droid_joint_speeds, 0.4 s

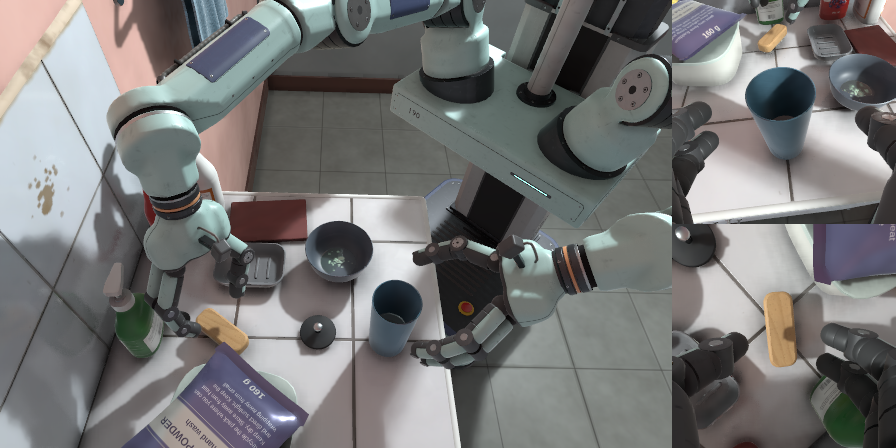R joints -10 71 4 27 -37 91 -17, 829 -53 903, 12 25 -96, 99 1 13, 64, tips 0 -44 176, 15 42 178, -15 42 178. L joints 54 29 50 124 44 12 -27, 613 178 943, 54 -61 -58, -75 -66 0, 129, tips 0 77 177, 15 -75 178, -15 -75 178. Torso joints 440. Camera 931 296 1523, -44 -42 -79, -71 70 3

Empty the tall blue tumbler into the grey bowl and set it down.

[0.02, 0.02, 0.01, 0.08, 0.05, -0.14, 0.15, 0.58, 0.000, 0.000, 0.000, 0.000, 0.000, 0.000, 0.000, 0.000, 0.000, 0.03, 0.07, -0.08, -0.03, -0.11, 0.08, -0.07, 0.15, 0.000, 0.000, 0.000, 0.000, 0.000, 0.000, 0.000, 0.000, 0.000, 0.000]
